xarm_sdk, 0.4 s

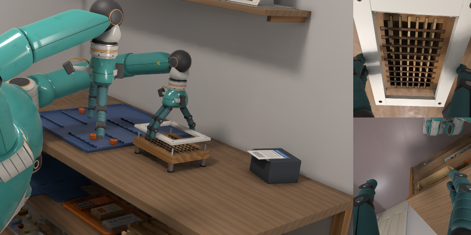R 292 -329 270, 0 0 -100, 0 100 0, 126, tips 0 -75 146, 12 74 147, -12 74 147. L 579 198 90, 0 1 -100, 89 45 0, 126, tips 0 86 139, 12 -84 141, -12 -84 140. Base. Camera 177 -1576 637, 22 94 -26, 97 -20 11
right.set_servo_cartesian([292.0, -328.7, 269.6, -180.0, 0.0, -180.0])
right.set_gripper_position(850)
right.move_thumb(0.0, -74.9, 145.6)
right.move_index(11.5, 73.6, 146.7)
right.move_middle(-11.5, 73.6, 146.7)
left.set_servo_cartesian([579.1, 197.7, 90.4, 179.9, -0.4, 116.5])
left.set_gripper_position(850)
left.move_thumb(0.0, 85.9, 138.8)
left.move_index(11.5, -83.9, 140.5)
left.move_middle(-11.5, -83.9, 140.5)
base.move(0.0, 0.0, 0.0)

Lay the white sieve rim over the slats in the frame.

right.set_servo_cartesian([291.9, -328.7, 269.6, -180.0, 0.0, -180.0])
left.set_servo_cartesian([579.5, 192.1, 77.7, 179.9, -0.4, 116.5])
left.move_thumb(0.0, 61.6, 148.5)
left.move_index(11.5, -65.2, 148.1)
left.move_middle(-11.5, -65.0, 148.1)
base.move(-0.2, 0.0, 0.0)
